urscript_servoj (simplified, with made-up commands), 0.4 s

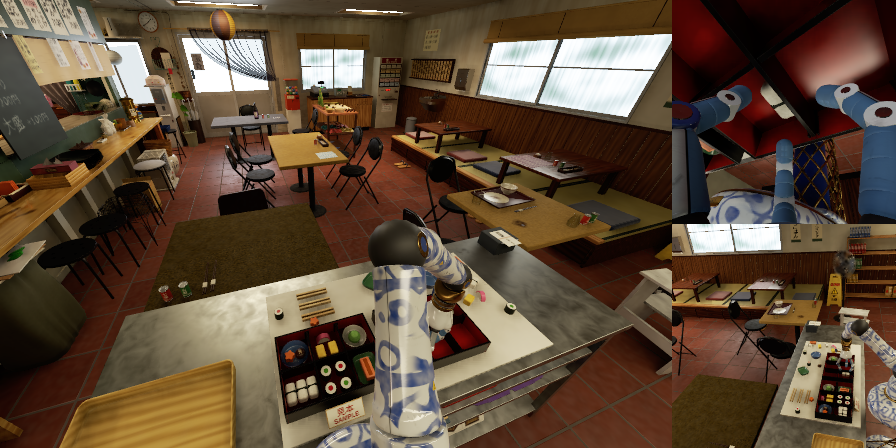R joints 13 45 -44 107 43 57 76, 367 -278 880, -3 18 -98, -91 -40 -5, 65, tips 0 -40 147, 35 20 147, -35 21 147. Torso joints 554. Base. Camera 24 122 1599, 79 -27 -55, -32 -95 0
servoj([0.2231, 0.7916, -0.7625, 1.8629, 0.7525, 0.9910, 1.3299])
rq_move(139)
set_thumb([0.000, -0.040, 0.147])
set_index([0.035, 0.020, 0.147])
set_middle([-0.035, 0.021, 0.147])
set_torso([0.554])
set_base([0.000, 0.000, 0.0000])

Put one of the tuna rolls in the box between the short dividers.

servoj([-0.0680, 0.6307, -0.7560, 2.0197, 0.7551, 0.7625, 1.3924])
rq_move(159)
set_thumb([0.000, -0.034, 0.147])
set_index([0.029, 0.017, 0.147])
set_middle([-0.029, 0.017, 0.147])
